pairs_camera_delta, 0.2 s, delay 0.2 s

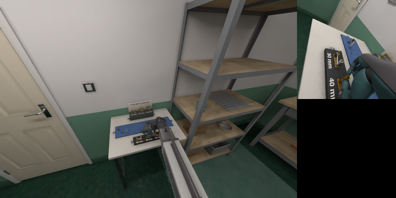R -16 324 877, 0 84 54, -91 -22 35, 1, tips 18 32 104, 19 63 104, 7 33 76, -8 29 68, -18 31 61. Base. Camera 783, 0 -85 -53

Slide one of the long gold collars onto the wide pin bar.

position x=+0 y=-8 z=-5 grip=+2 thumb thumb_x=+0 thumb_y=+0 thumb_z=+0 index index_x=+0 index_y=+2 index_z=+0 middle middle_x=+0 middle_y=+3 middle_z=+9 ring ring_x=+0 ring_y=+1 ring_z=+6 little little_x=+1 little_y=+0 little_z=+6 | base forward=+0 left=+0 turn_left=+0.0
